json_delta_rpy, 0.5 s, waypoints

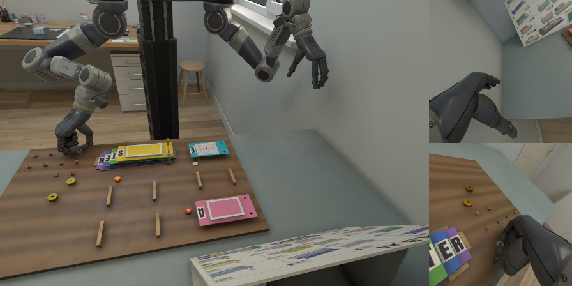R 340 -402 818, 14 3 -99, 25 -97 0, 3, tips 17 33 106, 18 59 108, 7 44 70, -9 40 62, -21 39 56. L 495 337 1033, 4 1 -100, -99 -10 -4, 96, tips 15 12 123, 21 -106 124, 4 -106 125, -13 -107 122, -28 -104 102. Base. Camera 1000 -305 1311, -67 41 -62, 47 88 8

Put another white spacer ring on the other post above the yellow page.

{"right": {"position": {"x": -0.4, "y": 0.1, "z": 13.8}, "grip": 0.00, "thumb": {"thumb_x": 0.0, "thumb_y": 2.7, "thumb_z": -1.1}, "index": {"index_x": 0.1, "index_y": -3.1, "index_z": -1.2}, "middle": {"middle_x": -0.1, "middle_y": -0.1, "middle_z": -0.1}, "ring": {"ring_x": -1.0, "ring_y": 1.0, "ring_z": -1.5}, "little": {"little_x": 0.1, "little_y": 0.9, "little_z": -1.0}}, "left": {"position": {"x": 0.2, "y": -0.1, "z": 0.0}, "thumb": {"thumb_x": -0.1, "thumb_y": 0.0, "thumb_z": 0.0}}, "base": {"forward": 0.1, "left": 0.2, "turn_left": 0.0}}
